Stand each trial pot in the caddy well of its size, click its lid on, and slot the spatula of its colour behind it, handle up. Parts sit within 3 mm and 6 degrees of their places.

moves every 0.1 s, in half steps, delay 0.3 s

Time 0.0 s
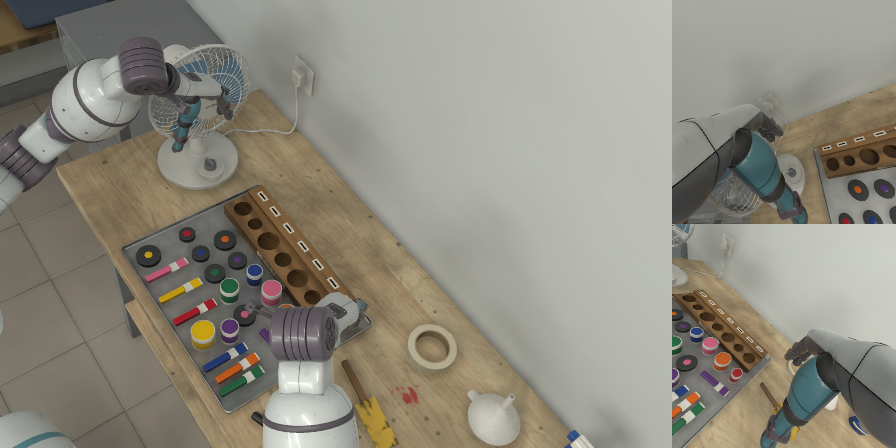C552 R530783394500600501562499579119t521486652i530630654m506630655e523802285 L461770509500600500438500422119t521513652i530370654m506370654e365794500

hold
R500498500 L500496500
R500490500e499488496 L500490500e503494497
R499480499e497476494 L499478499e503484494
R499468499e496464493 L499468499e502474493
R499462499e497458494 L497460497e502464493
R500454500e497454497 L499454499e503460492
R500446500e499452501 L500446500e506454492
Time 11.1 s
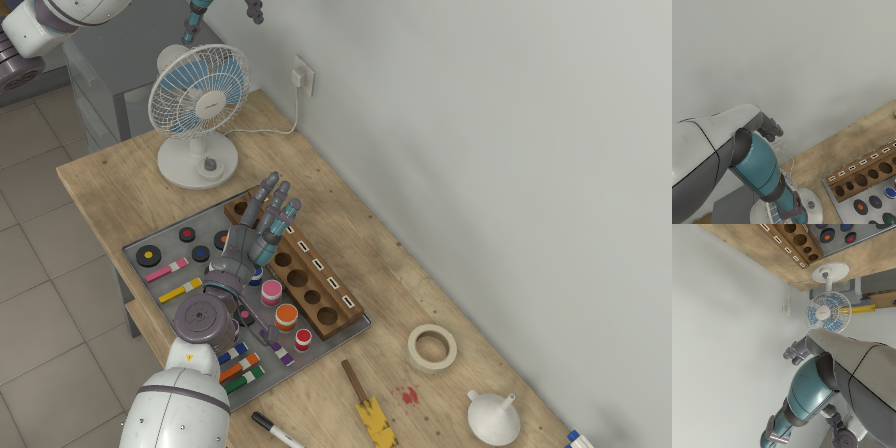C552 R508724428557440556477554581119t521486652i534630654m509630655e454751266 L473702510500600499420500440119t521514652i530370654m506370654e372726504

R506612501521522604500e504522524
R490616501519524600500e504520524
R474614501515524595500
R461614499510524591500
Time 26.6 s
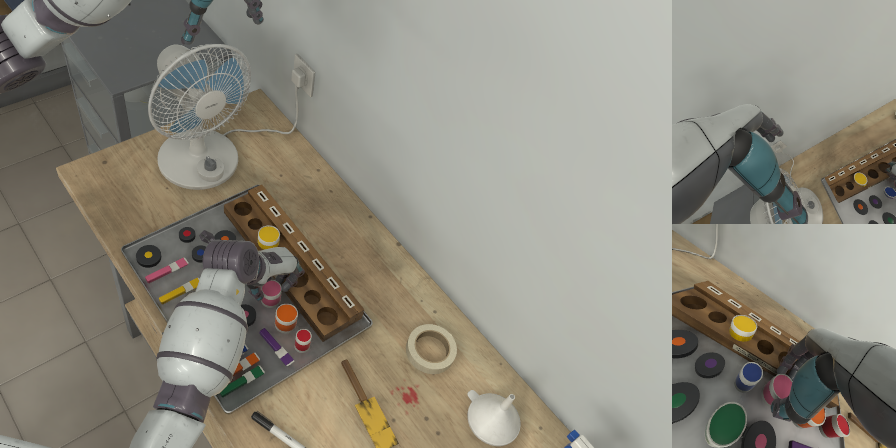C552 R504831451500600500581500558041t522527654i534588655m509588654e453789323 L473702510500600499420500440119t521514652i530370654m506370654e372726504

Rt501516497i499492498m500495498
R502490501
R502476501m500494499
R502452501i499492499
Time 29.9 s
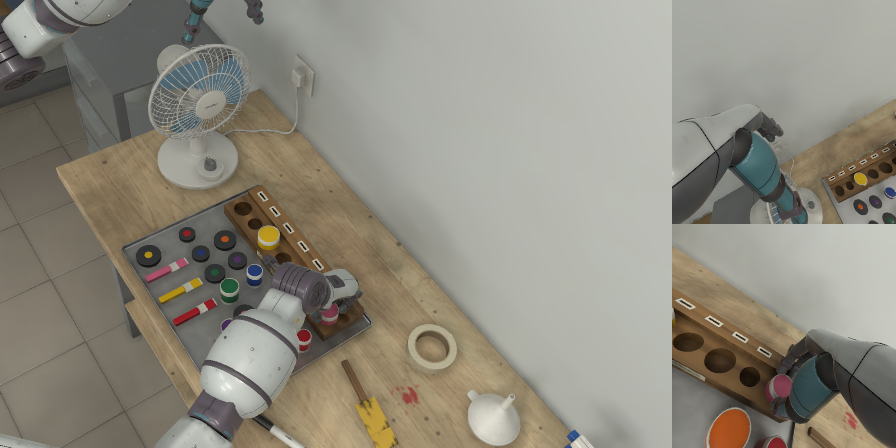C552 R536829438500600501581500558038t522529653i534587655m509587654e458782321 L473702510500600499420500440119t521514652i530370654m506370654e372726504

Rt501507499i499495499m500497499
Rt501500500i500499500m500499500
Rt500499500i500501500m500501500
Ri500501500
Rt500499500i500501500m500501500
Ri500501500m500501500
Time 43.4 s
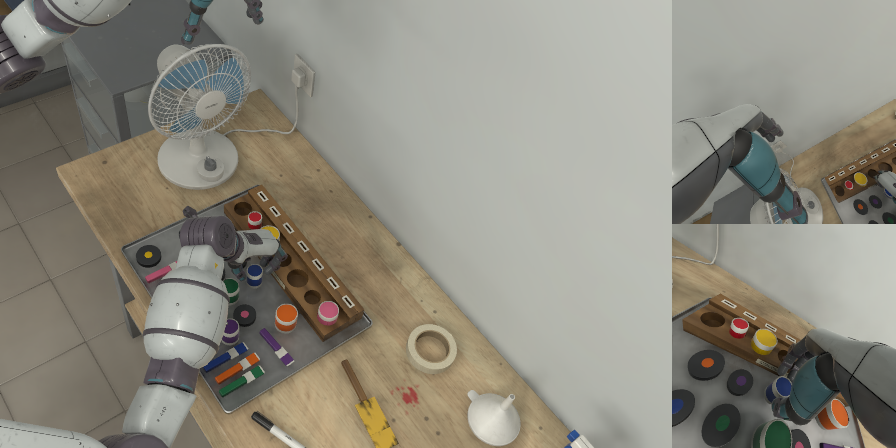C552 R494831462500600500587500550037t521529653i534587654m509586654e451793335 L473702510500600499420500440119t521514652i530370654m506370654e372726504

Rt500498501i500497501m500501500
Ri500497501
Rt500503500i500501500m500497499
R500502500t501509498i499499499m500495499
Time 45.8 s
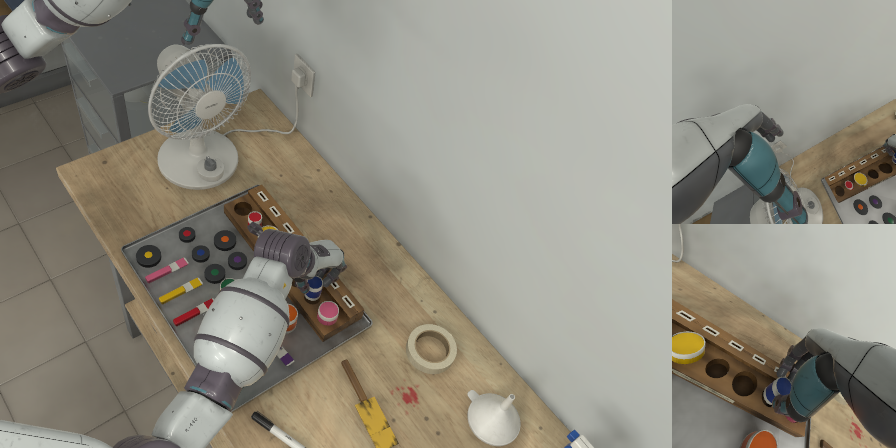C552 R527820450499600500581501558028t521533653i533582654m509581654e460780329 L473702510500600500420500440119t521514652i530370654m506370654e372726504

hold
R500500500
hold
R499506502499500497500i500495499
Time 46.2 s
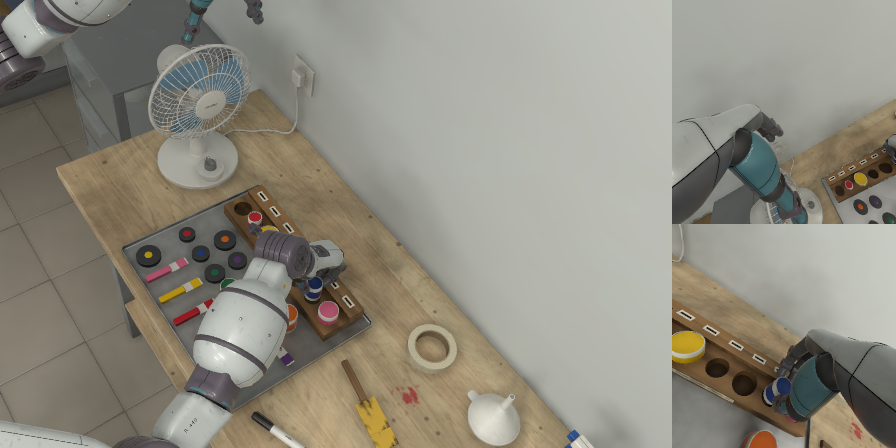C552 R527821450499600500581501559028t521533653i533582654m509581654e460780329 L473702510500600499420500440119t521514652i530370654m506370654e372726504

R497512501498500496500
R496518500498500496500
R498518499
R500524500
R500528500
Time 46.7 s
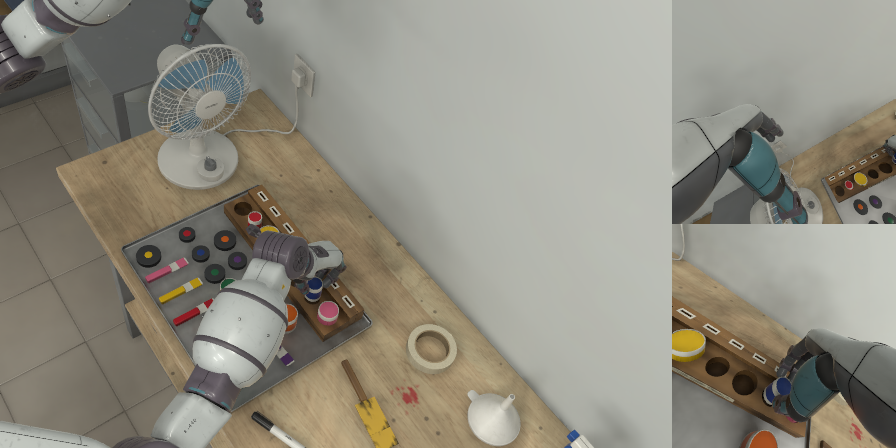C552 R527822450501600500581500559028t521533653i534582654m509581654e460780329 L473702510500600499420500440119t521514652i530370654m506370654e372726504

R500528500
R500522500
R500510500
hold
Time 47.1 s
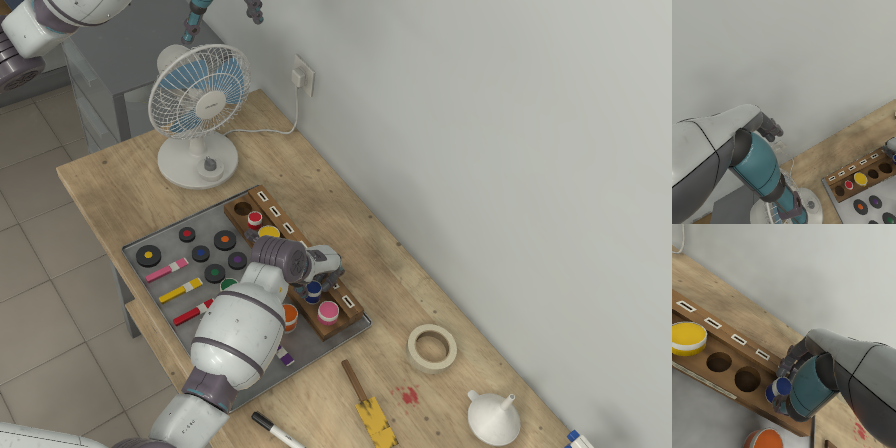C552 R527825450502600499581499559028t521533653i534582654m509581654e459782329 L473702510500600500420500440119t521514652i530370654m506370654e372726504

hold
R500502500
hold
Rt500506499i500498500m500496499
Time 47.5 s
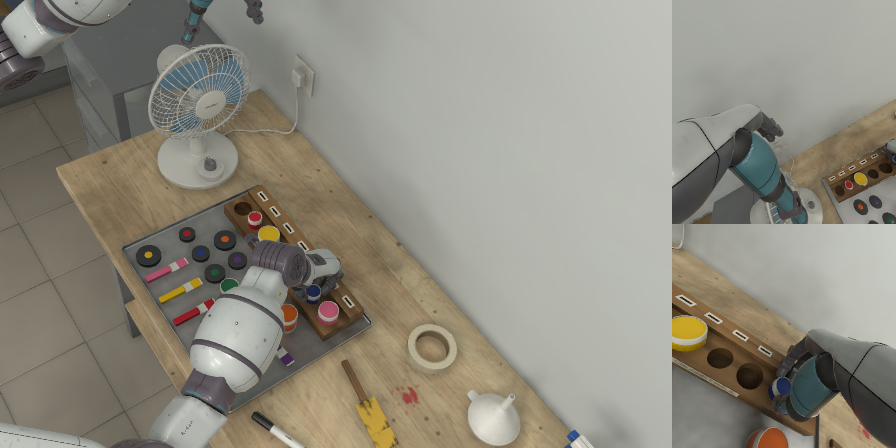C552 R527829450502600499581499559028t521533653i534582654m509581654e458783329 L473702510500600499420500440119t521514652i530370654m506370654e372726504

Rt500499500i500500501m500499500
Ri500501500m500501500
hold
Rt500499500i500501499m500501500
R500500500i500502500m500501500
Rt500495500i500506500m500505500
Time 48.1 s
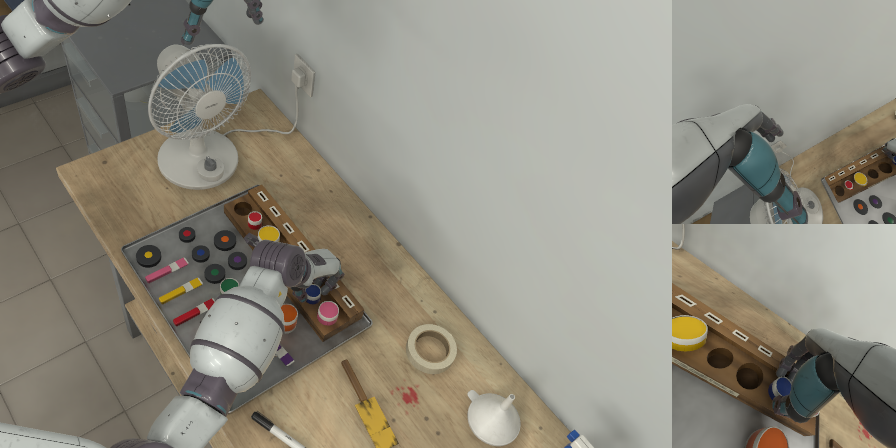C552 R527829450502600499581499559031t521531653i534583655m509583655e458783329 L473702510500600499420500440119t521514652i530370654m506370654e372726504

Rt500492500i500509500m500511499
Rt500490500i500510500m500512500
Rt500493500m500508500
Rm500503500
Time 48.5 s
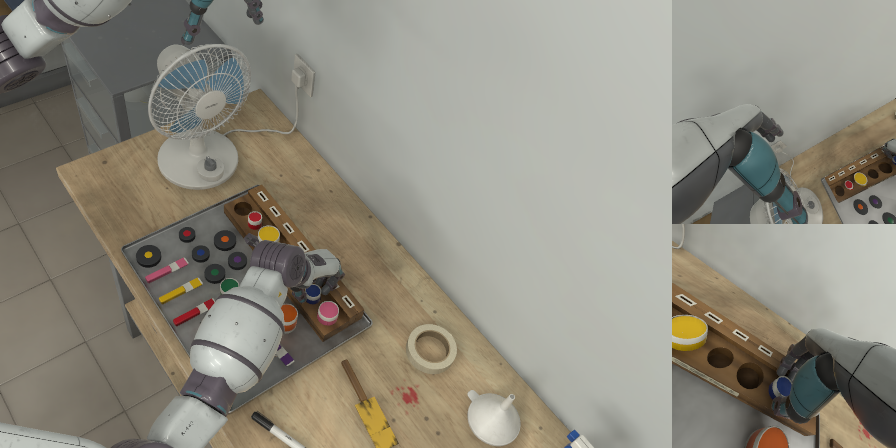C552 R527829450501600499581499559037t521529653i534587654m509586655e458783329 L473702510500600499420500440119t521514652i530370654m506370654e372726504

hold
Ri499502501
hold
R500492500
R500476500
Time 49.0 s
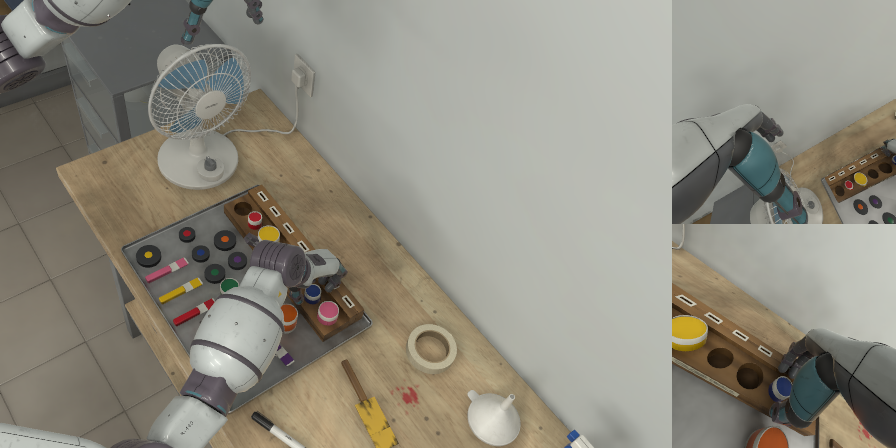C552 R527829450502600499581499559054t521520653i534595654m509596654e458783329 L473702510500600499420500440119t521514652i530370654m506370654e372726504

R498466496500504500500
R490468489500512500500i500499499
R480484479499524502500
R472490473501532503500
R469494470502536501500e492512483
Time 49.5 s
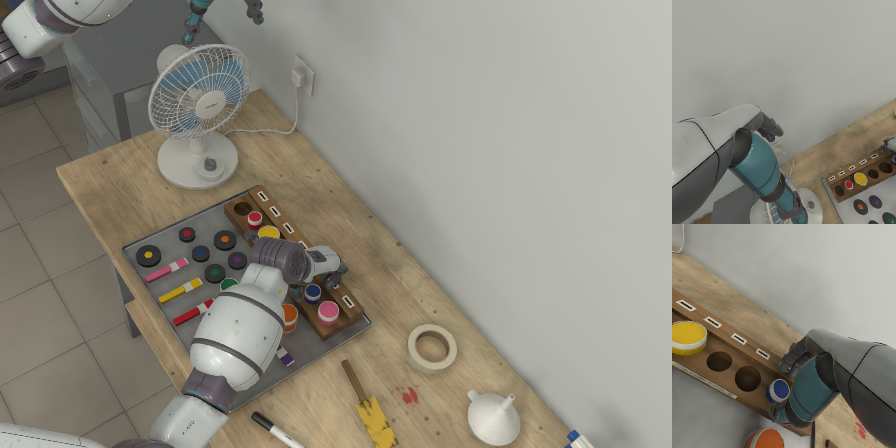C552 R527826450502600499581499559055t521520653i533596655m509596654e459782329 L473702510500600499420500440119t521514652i530370654m506370654e372726504

R467498466500538500500
R467502466500538500500
R468502469499536502500
R470504472499530502500
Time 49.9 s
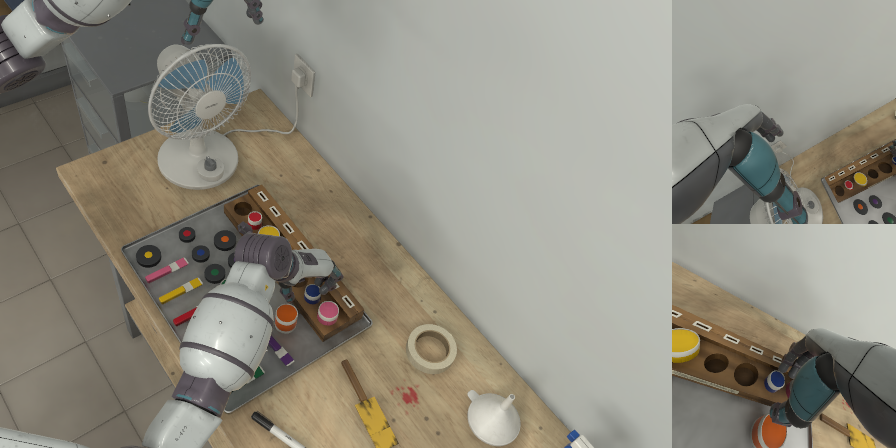C552 R523822446500600500590500544055t521520653i533595654m509596654e457784326 L473702510500600499420500440119t521514652i530370654m506370654e372726504

R474504477499520502500
R480508483499512502500
R490506489
hold
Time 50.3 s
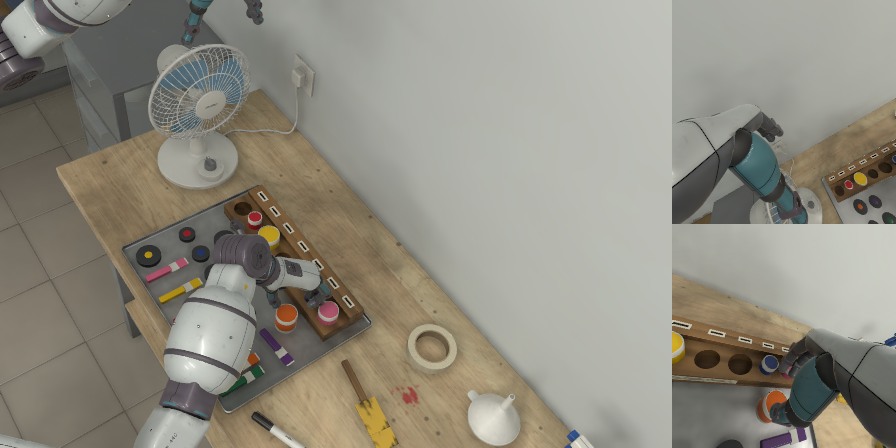C552 R517822439500600501598500520055t521520653i533595654m509596654e454788323 L473702510500600499420500440119t521514652i530370654m506370654e372726504

hold
R500502500
hold
hold
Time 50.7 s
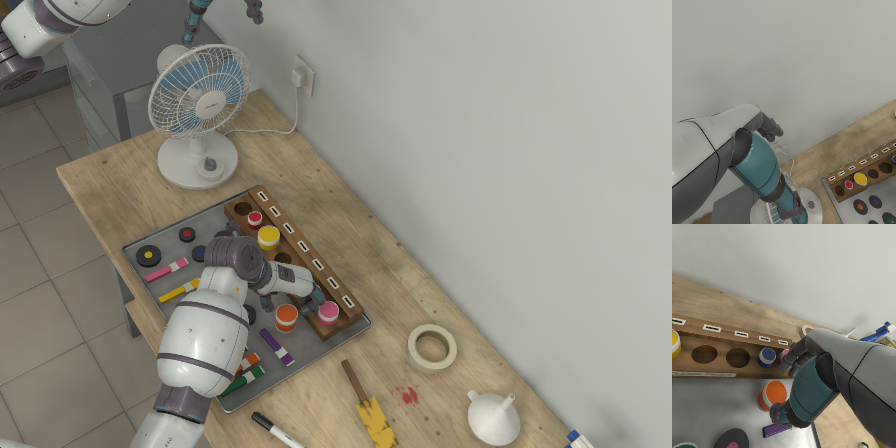C552 R513823436500600501599500512055t521520653i533595654m509596654e453789322 L473702510500600500420500440119t521514652i530370654m506370654e372726504

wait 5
R498520499
R498538499
R498542499
R500524500
R501510498
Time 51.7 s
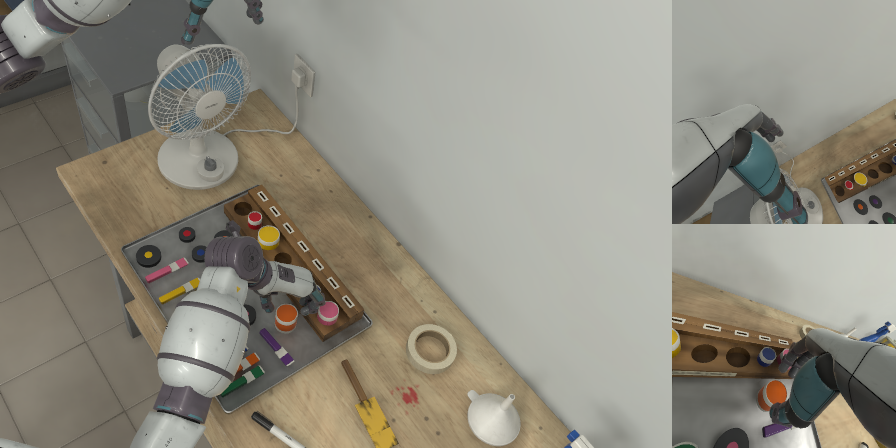C552 R513824436500600501599500512055t521520653i533595654m509596654e453789322 L473702510500600499420500440119t521514652i530370654m506370654e372726504

Re504496498
R500502500
hold
hold
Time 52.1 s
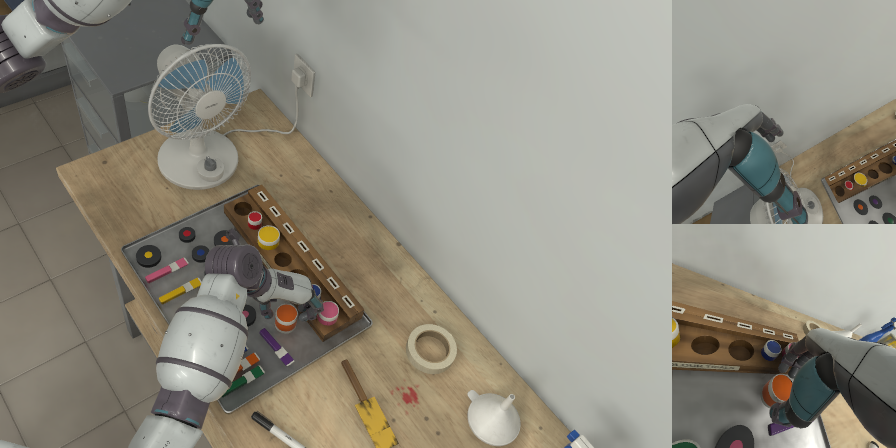C552 R513830436499600500599501512055t521520653i533595654m509596654e451792322 L473702510500600500420500440119t521514652i530370654m506370654e372726504

hold
Rt500502500i500499500m500499500
Rt500505500i501496500m500496500
hold
Rt500505500i500496500m500496500
Rt500504500i500496500m500496500
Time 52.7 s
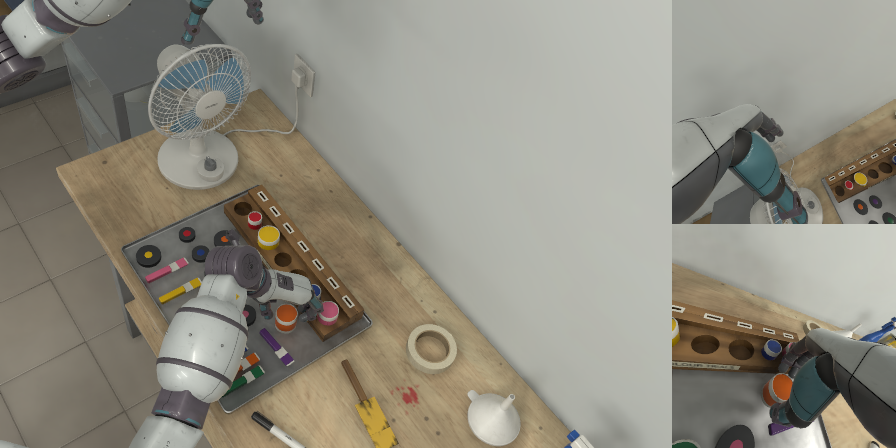C552 R513831436500600500599500512055t521520653i533595654m509596654e452791321 L473702510500600499420500440119t521514652i530370654m506370654e372726504

Rt500504500i500496500m500496500
Rt500499500i500501500m500496500
Rt501503499i499500500m500499500
Rt501508498i499497499m500498499
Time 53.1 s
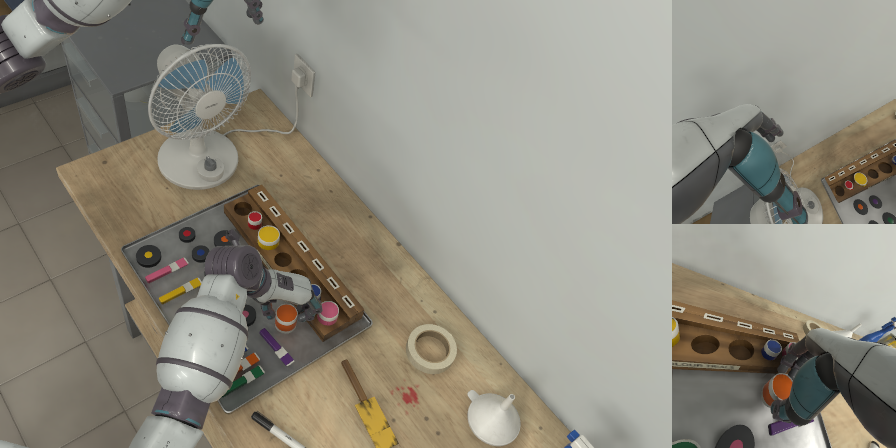C552 R513831436500600500599500512044t521526653i534590654m509590654e452791321 L473702510500600499420500440119t521514652i530370654m506370654e372726504

Rt501514497i499494499m500496498
R500498500t501514498i500494499m500494498
R500484500i500493499
R501466503500498500500
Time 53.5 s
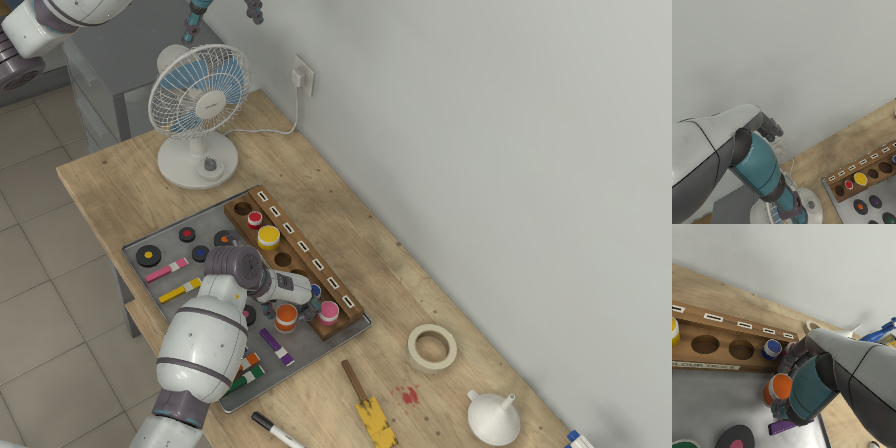C552 R513831436500600500599500512043t521526653i533590654m509590654e452791321 L473702510500600499420500440119t521514652i530370654m506370654e372726504

R502440508500490500500
R502424515500480500500
R508420537500470500500
R513428559499464502500e529458534
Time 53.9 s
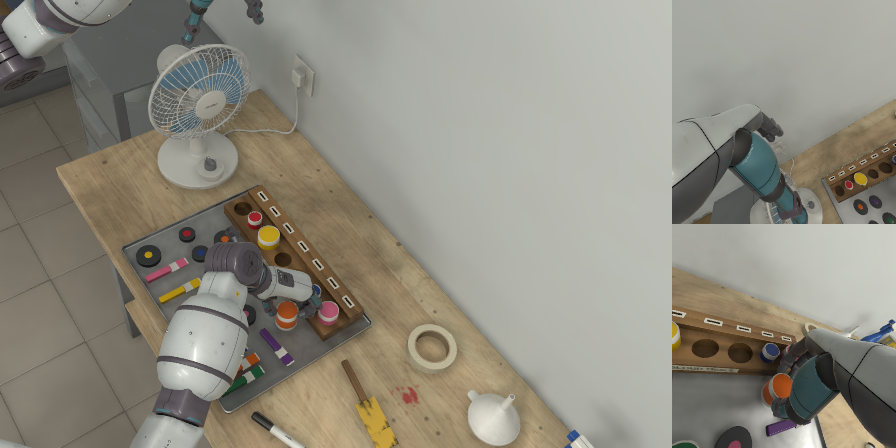C552 R513826436500600501599500513041t521528653i534590654m509589654e453790322 L473702510500600499420500440119t521514652i530370654m506370654e372726504

R517456583499460502500e525462555
R520486594500460500500e515472563
R517524588502464501500
R515540568503468499500
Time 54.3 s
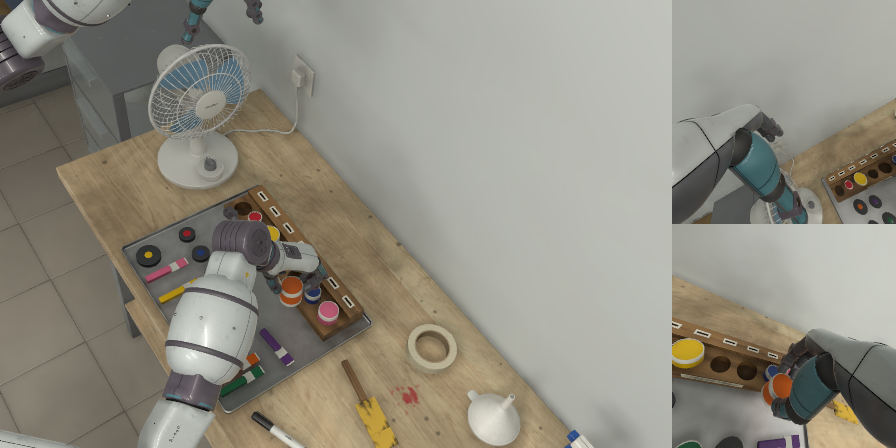C552 R515811444500600500594501534041t521528653i534589654m509589654e457784325 L473702510500600500420500440119t521514652i530370654m506370654e372726504

R509544538503478499500
R504538516503488499500
R501524503
hold
